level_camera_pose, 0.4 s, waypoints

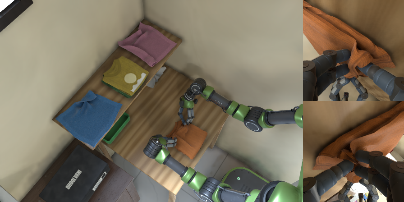R 126 1653 671, -7 66 -75, 71 -50 -50, 1, tips 0 -9 143, 12 11 146, -12 8 145. L 51 1653 563, 69 66 32, -71 50 50, 8, tips 0 13 144, 12 -12 146, -12 -12 146. Base. Camera 2493, -4 90 44, 100 4 0
R532913418493566425571450450001t500500500i500500500m500500500 L513913391569566532429550550008t500500500i500500500m500500500 B500500500

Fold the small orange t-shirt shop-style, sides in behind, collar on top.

R530913419493566425571450450046t500476503i500520501m500523502 L511913392569566532429550550046t500519501i500482501m500482501
